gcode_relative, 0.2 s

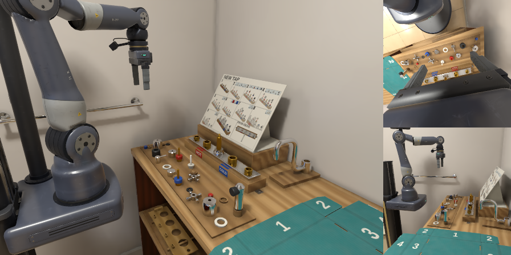R 321 145 366, 0 0 -100, 0 100 0, 110. Base. Camera 51 -730 510, 46 82 -34, 87 -49 -1

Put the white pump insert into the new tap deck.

G91 G1 X16.3 Y-7.1 Z-3.1 A0.0 B0.0 C0.0 S70.0
